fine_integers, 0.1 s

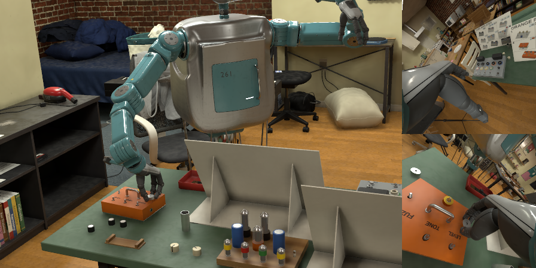R 387 -470 60, -1 -1 -100, -42 91 0, 17, tips 15 31 124, 24 62 125, 6 64 125. L 415 315 491, 0 0 -100, -100 0 0, 96, tips 15 12 123, 21 -106 124, 4 -106 125. Base. Camera 1996 -953 807, -88 37 -31, 41 91 -6
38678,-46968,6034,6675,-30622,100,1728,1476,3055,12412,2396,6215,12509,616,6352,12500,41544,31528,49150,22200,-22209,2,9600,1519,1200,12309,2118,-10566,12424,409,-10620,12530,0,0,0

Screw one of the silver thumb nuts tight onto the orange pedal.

38653,-47026,6021,-450,-31408,91,205,1602,4031,12206,2302,5739,12400,615,5810,12350,41486,31532,49173,22205,-22213,0,9600,1519,1200,12309,2118,-10566,12424,409,-10620,12530,9,4,2
